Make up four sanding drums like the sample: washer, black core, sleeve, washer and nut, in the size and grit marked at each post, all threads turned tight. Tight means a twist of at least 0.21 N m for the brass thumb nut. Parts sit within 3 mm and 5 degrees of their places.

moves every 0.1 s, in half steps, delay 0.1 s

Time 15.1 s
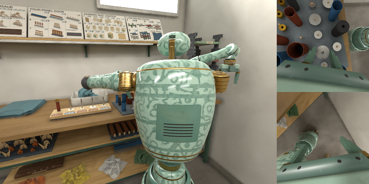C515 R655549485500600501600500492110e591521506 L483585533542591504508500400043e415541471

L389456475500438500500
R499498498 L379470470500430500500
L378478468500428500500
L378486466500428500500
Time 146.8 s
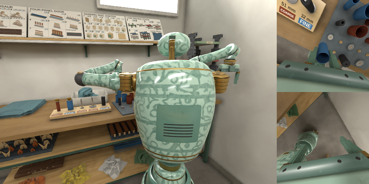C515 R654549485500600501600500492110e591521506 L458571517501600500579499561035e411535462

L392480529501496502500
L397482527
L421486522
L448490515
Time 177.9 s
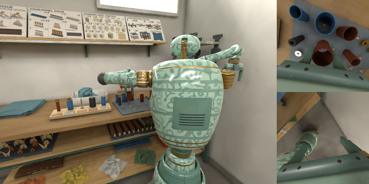C515 R678549508501600501600500492110e615521529 L480586556500600501585499552053e439538496

L460400475
L427428456498498501500
L398452439500496500500
L384470428
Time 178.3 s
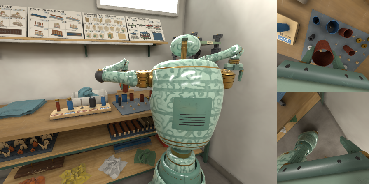C515 R678549508500600501600500492110e615521529 L467570548500600501584499554053e435534485

L382480427498496501500
L380488428
L378494428499496503500e490510411
L377498426e496512417
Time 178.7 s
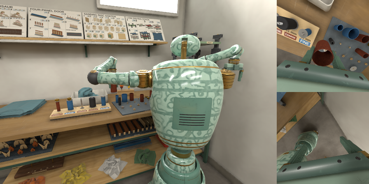C515 R678549508500600501600500492110e615521529 L442567533501600501583499556053e431535464

L380500428498496501500e502502422
L382500429e505480431
L390498435499498503500
L419496451
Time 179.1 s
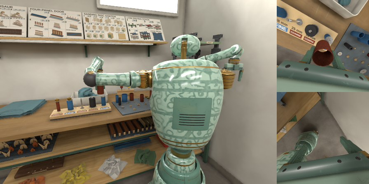C515 R678548508500600501600500492110e615521529 L419567519501600500582499558053e432533450

L448498469
L472500484
L484500490
hold
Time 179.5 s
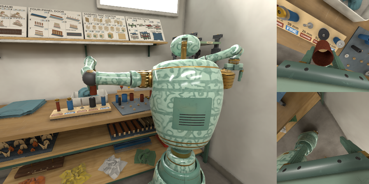C515 R678549508500600501600500492110e615521529 L411567514500600500582500558053e433531448

hold
hold
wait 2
L494502508
L489506516
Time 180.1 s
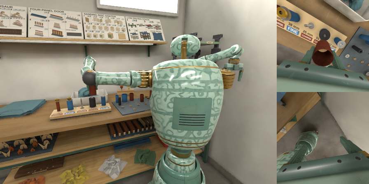C515 R678548508500600501600500492110e615521529 L410567515500600500582500558053e433531448

L481512525
L478518530
L480526528
L484530522503500501500
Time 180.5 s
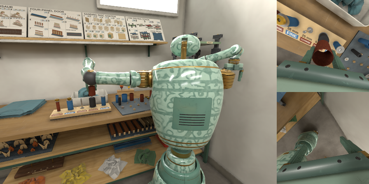C515 R678548508500600501600500492110e615521529 L406571521501600500582500558053e432532454

L493524511
L499518503
L500514500
L499512498
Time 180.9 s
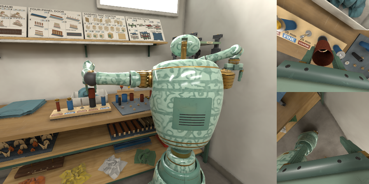C515 R678548508500600501600500492110e615521529 L405575522500600501582500558053e432533455

L499514498
L501518497
L500524500
L500528500
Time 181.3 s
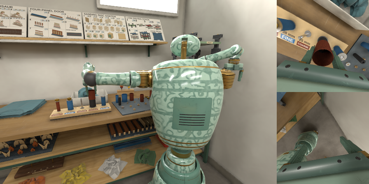C515 R678548508500600501600500492110e615521529 L405579522500600501582500558053e432534454

L500532500e501512496
L501532497
L501532497
L500532500
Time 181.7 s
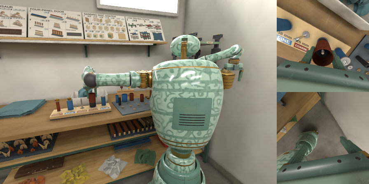C515 R678548508500600501600500492110e615521529 L405586522500600501582500558053e432536454

L500532500
L500532500
L500526500
L499520498
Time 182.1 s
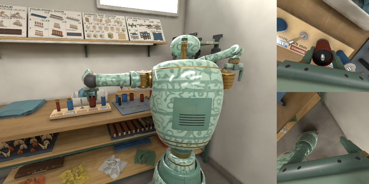C515 R678548508500600501600500492110e615521529 L405593522500600501582499558053e432536454

L501512497
L501508497
L500504500
hold
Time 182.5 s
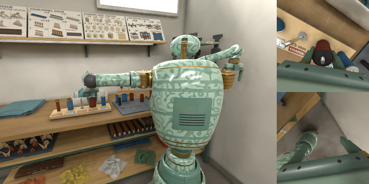C515 R678549508500600501600500492110e615521529 L405595522500600501582500558053e432536454

hold
L500500500
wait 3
L500500500500500500513
hold
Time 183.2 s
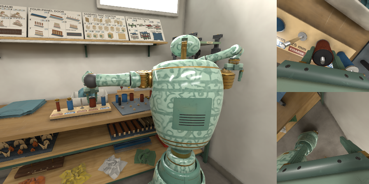C515 R678548508500600501600500492110e615521529 L405595522500600501582500558066e432536454

hold
hold
L499498498
L499482498
L502458499
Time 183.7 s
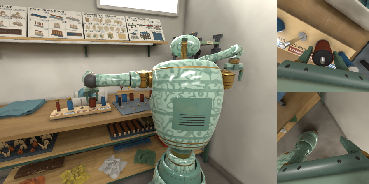C515 R678548508501600501600500492110e615521529 L405594522500600501582500558066e432536454

L503424501
L505400503500498500476
L528416516500492500500
L560450535499484498500
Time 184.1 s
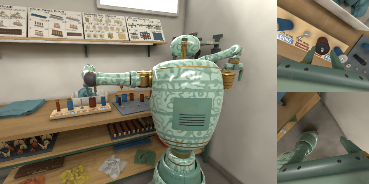C515 R678548508501600501600500492110e615521529 L407577523500600501580499560042e432533455

L589482555497468499500
L608498568498452501500
L618502573500442500500
L621502574501440497500
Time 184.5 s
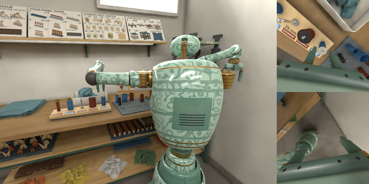C515 R678549508501600501600500492110e615521529 L428575537499600500558500581042e431534465

L620500572501440497500
L620500572500442500500
L621500574500442500500e521500596
L621500574499440498500
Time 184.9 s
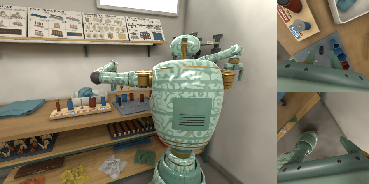C515 R678548508501600501600500492110e615521529 L453575552499600500519500598042e434535484

L618496573502440499500
L618500573502440499500
L618500573502440499500
L620504572501440497500
